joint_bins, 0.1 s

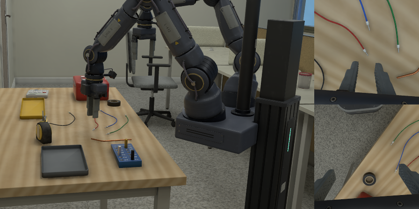R joints -26 37 17 79 -26 80 49, 445 24 1053, 0 0 -100, 0 100 0, 110. L joints 12 25 -14 108 -22 41 67, 406 379 868, 1 3 -100, -97 25 0, 28. Torso joints 495. Camera -677 1530 1309, 55 -80 -24, -82 -58 5

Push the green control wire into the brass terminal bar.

128 128 128 128 128 128 128 255 124 124 122 142 126 118 144 64 128
